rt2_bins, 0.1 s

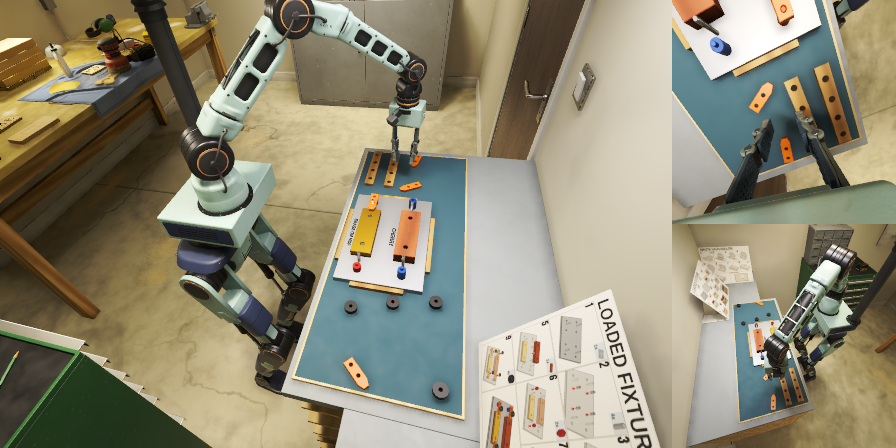R 468 351 101, 0 -1 -100, -99 15 0, 40. Base. Camera 549 -608 786, -23 66 -72, 96 25 -8

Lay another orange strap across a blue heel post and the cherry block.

0 135 145 124 128 128 124 181 128 128 128
